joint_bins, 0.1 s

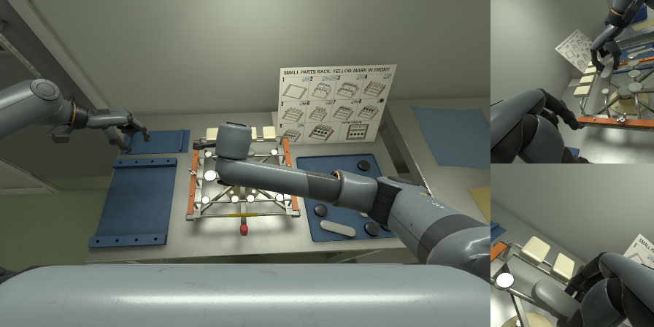R joints 36 24 -69 105 5 -90 85, 500 26 181, 0 -1 -100, 99 -12 0, 28, tips 17 24 123, 25 68 125, 6 68 124, -13 42 58. L joints 17 85 -32 104 123 -48 -45, 493 322 231, -12 -23 -97, -64 76 -11, 24, tips 17 -18 124, 26 -74 125, 6 -44 75, -13 -40 66. Torso joints 869. Base. Head 0 60. Camera 117 0 753, 50 0 -87, 0 -100 0

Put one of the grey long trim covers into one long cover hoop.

132 123 126 122 130 131 125 34 128 128 128 128 128 128 128 128 128 128 128 128 128 128 128 129 128 128 128 64 128 128 128 128 128 128 128 128 128 128 128 128 128 128 128 128 128 128
